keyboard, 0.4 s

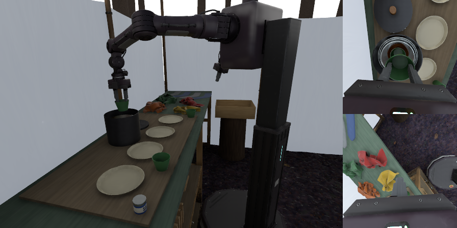R 353 201 1465, -20 95 23, 62 31 -72, 0. L -282 229 984, 1 100 0, 96 -1 -29, 44. Base. Camera 1266, -1 30 95, 100 4 0

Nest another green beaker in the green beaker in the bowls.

L> a9 s4 q1 z3
